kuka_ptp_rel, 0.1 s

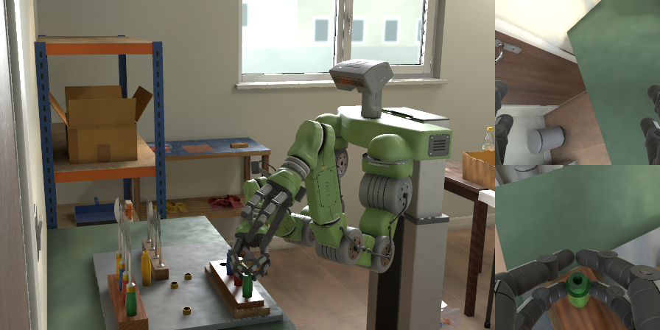R joints -39 -1 70 64 52 -103 103, 490 239 124, 33 70 -63, 90 -43 0, 0, tips 18 -10 143, 18 6 143, -18 17 146, -18 -17 146. L joints 32 24 76 63 117 157 141, 543 469 321, 66 33 -68, -29 -72 -63, 126, tips 18 74 147, 18 -74 147, -18 -74 147, -18 74 147. Torso joints 534. Base. Camera 922 1658 745, -28 -93 -22, -96 29 1

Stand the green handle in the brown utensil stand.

R: PTP_REL {A1 -0.12, A2 0.14, A3 0.07, A4 -0.12, A5 -0.05, A6 -0.08, A7 0.15}
R: GRIP(26.5)
R: SET_thumb({thumb_x 0.0, thumb_y -7.1, thumb_z 1.0})
R: SET_index({index_x 0.0, index_y 8.2, index_z 2.0})
R: SET_middle({middle_x 0.0, middle_y 9.0, middle_z 2.0})
R: SET_ring({ring_x 0.0, ring_y -9.0, ring_z 2.0})
